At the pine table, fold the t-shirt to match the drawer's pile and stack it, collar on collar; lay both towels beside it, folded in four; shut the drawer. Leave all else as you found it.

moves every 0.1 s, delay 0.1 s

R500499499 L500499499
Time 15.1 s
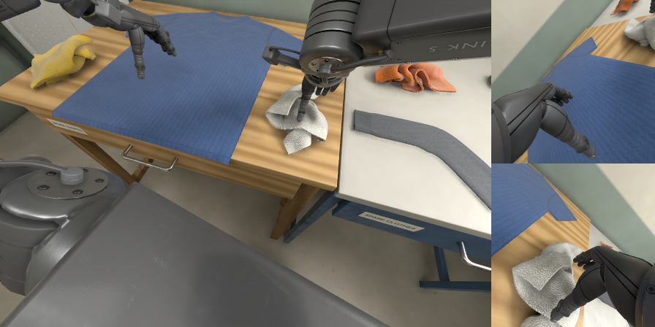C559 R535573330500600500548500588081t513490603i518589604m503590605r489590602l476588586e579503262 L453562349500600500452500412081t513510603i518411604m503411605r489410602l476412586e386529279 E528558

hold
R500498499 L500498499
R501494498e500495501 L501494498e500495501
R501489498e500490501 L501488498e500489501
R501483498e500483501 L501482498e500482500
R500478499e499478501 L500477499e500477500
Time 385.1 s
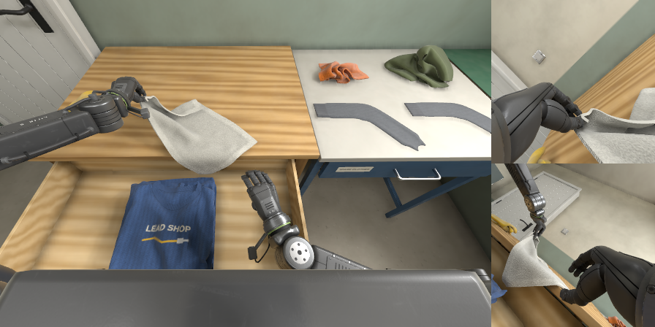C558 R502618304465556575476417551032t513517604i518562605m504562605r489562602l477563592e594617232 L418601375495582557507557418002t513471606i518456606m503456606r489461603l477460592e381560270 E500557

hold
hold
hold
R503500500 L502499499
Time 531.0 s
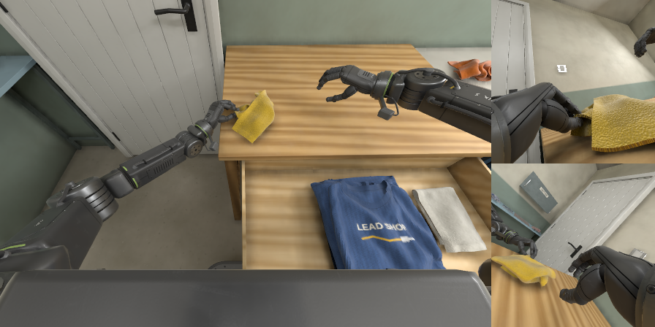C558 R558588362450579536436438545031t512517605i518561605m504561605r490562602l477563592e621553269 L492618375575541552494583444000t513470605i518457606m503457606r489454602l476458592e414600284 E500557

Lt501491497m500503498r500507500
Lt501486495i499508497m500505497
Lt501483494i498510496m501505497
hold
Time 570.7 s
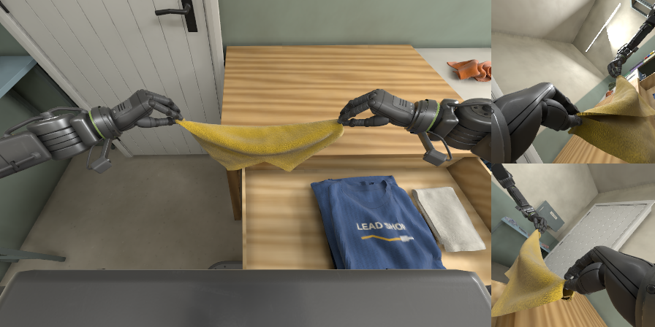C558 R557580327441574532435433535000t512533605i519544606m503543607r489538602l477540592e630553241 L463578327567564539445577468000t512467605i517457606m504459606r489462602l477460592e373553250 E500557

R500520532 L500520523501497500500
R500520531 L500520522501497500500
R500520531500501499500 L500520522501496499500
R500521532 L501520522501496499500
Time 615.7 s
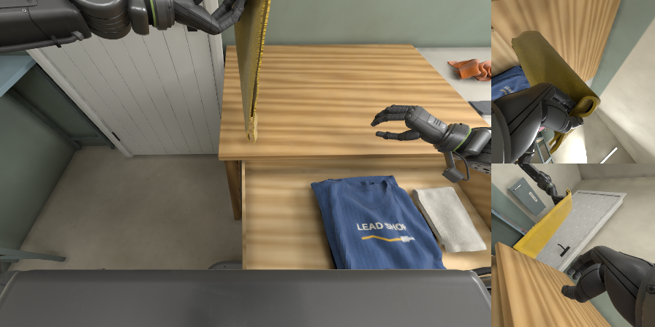C558 R585591329448571548448429547019t513523604i518555605m503556605r489556602l477557592e625526246 L497527351579455541460411479003t514468605i518452606m503452606r489454602l477452591e395519281 E500557

L500499498500482500500
L500499498499483501500
L500498498498483501500
L499498498498483501500e530464487
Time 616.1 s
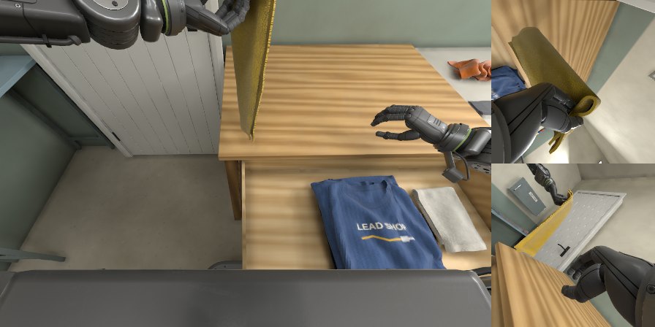C558 R585591330448571548448429547019t513523604i518555605m503556605r489556602l477557592e625526246 L497527351569455556465411472003t514468605i518452606m503452606r489454602l477452591e402505276 E500557

L499499497498483502500e529469489
L500499497497483502500
L500499498497484502500e530476491
L500499498497484502500e529480492
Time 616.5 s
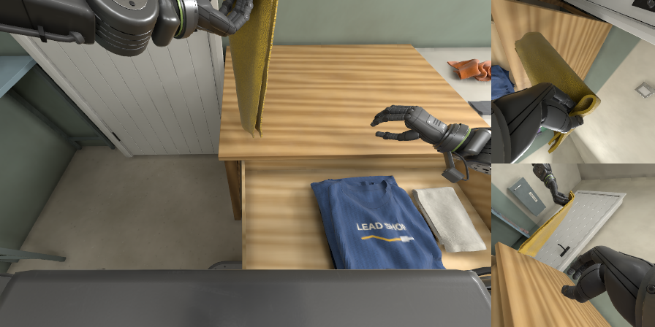C558 R585591330448571548448429547019t513523604i518555605m503556605r489556602l477557592e625526246 L497527351558458569472409468003t514468605i518451606m503452606r489454602l477452591e412494272 E500557

L500499498497483502500e527483494
R499499499 L500499497497483502500e527485495
L500499497497483502500e527487496
L501499497497484502500e526489498
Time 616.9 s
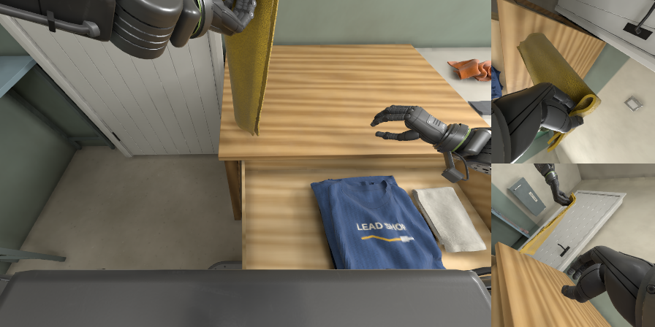C558 R585591330448571548448429547019t513523604i518555605m503556605r489556602l477557592e625526246 L497527351545461581481408467003t515468605i518451606m503452606r489454602l477452591e421488269 E500557

L501499498497485502500e524492499
L500499498498489501500
hold
hold
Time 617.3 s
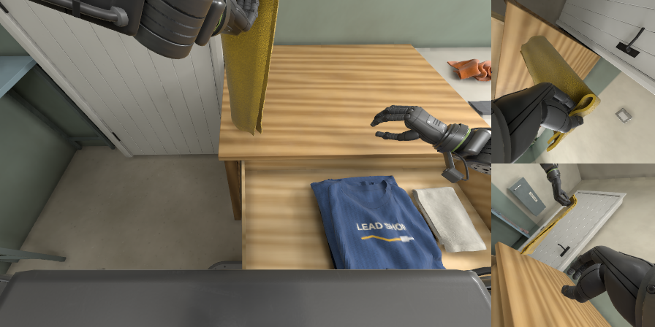C558 R585591330448571548448429547019t513523604i518555605m503556605r489556602l477557592e624526246 L497527351532465588488406467003t515468605i518451606m503452606r489454602l477452591e428485268 E500557

hold
hold
hold
hold
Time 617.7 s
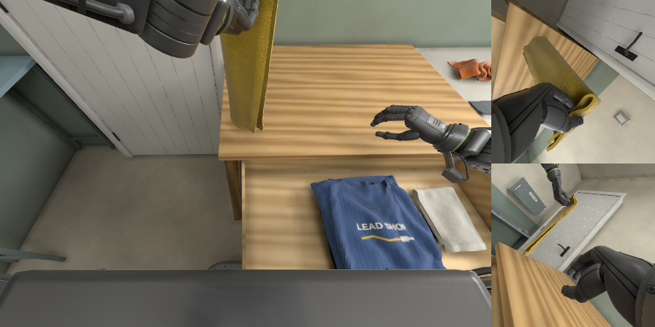C558 R585591330448571548448429547019t513523604i518555605m503556605r489556602l477557592e625526246 L497527351530465589489406467003t515468605i518451606m503452606r489454602l477452591e429485268 E500557

hold
hold
B499499500
B493497500
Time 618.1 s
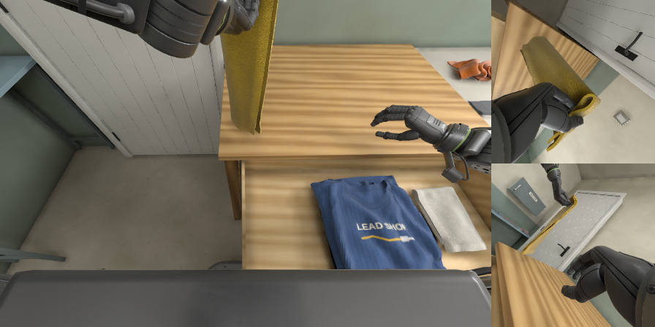C558 R585591330448571548448429547019t513523604i518555605m503556605r489556602l477557592e625526246 L497527351530465589489406467003t515468605i518451606m503452606r489454602l477452591e429485268 E500557

B483492500
B472487500
B463482500
B455478499
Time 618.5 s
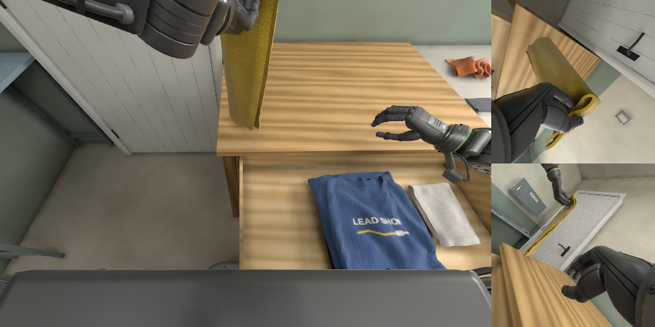C558 R585591329448571548448429548019t513523604i518555605m503556605r489556602l477557592e625526244 L497527350530466589489406467003t515468605i518451606m503452606r489454602l477452591e430484266 E500557

B449475499
B445474500
B443473500
B442472499
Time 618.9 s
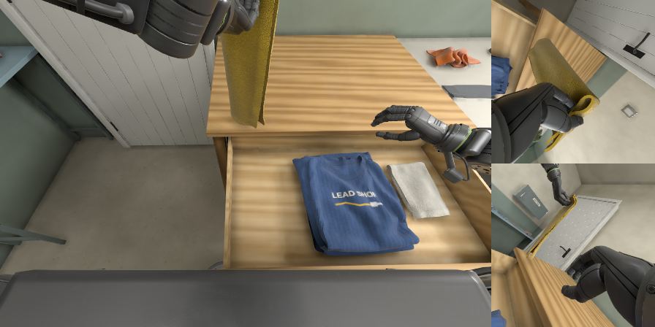C558 R585591329448570548448429547019t513523604i518555605m503556605r489556602l477557592e624526246 L497527351530465589489406467003t515468605i518451606m503452606r489454602l477452591e429484268 E500557

B443473499
B447474500
B452477500
B460481500
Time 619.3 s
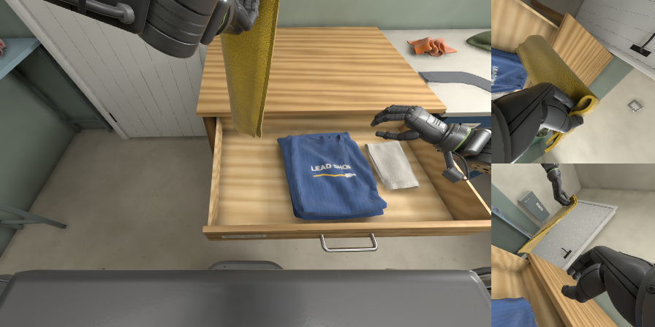C558 R585591330448570548448429547019t513523604i518555605m503556605r489556602l477557592e624526247 L497527351530465589489406467003t515468605i518451606m503452606r489454602l477452591e429485269 E500557

B468485500
B478489500
B488494500
hold
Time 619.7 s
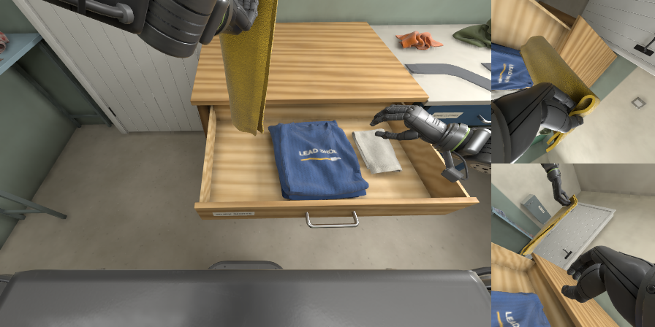C558 R585591330448570548448429547019t513523604i518555605m503556605r489556602l477557592e624527247 L496527351530465589489406467003t515468605i518451606m503452606r489454602l477452591e428485269 E500557

hold
hold
hold
hold
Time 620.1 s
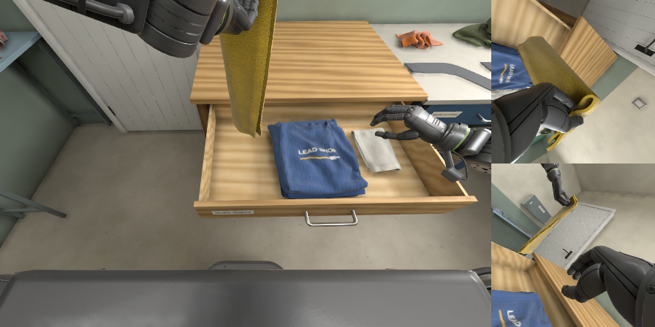C558 R585591330448571548448429548019t513523604i518555605m503556605r489556602l477557592e625526246 L497527351530466589489406467003t515468605i518451606m503452606r489454602l477452591e429485268 E500557

hold
hold
hold
L498500500
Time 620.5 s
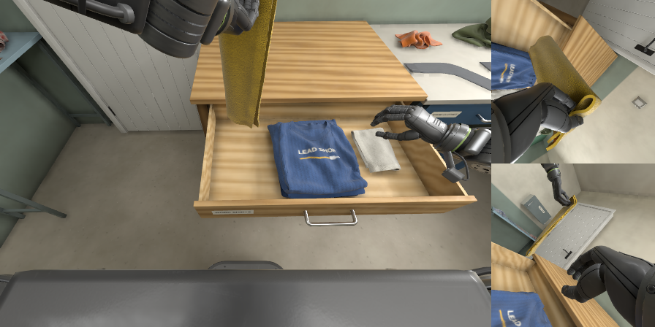C558 R585591330448570548448429547019t513523604i518555605m503556605r489556602l477557592e624526246 L497527351530465589489406467003t515468605i518451606m503452606r489454602l477452591e429485268 E500557

hold
hold
hold
hold
